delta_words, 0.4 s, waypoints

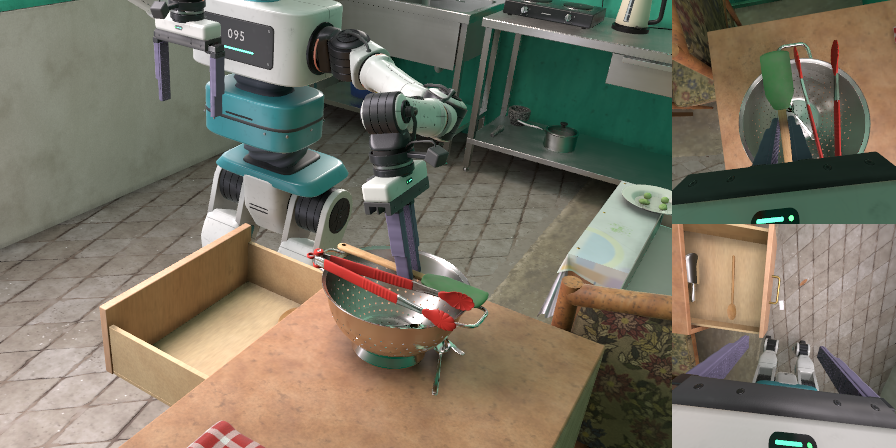R -260 480 1365, 0 100 0, -84 0 54, 128. L 160 602 975, 24 96 -15, -54 0 -84, 17. Camera 1597, 3 47 88, 100 -7 0

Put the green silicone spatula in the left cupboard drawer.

R right 0 L up 8 close 17
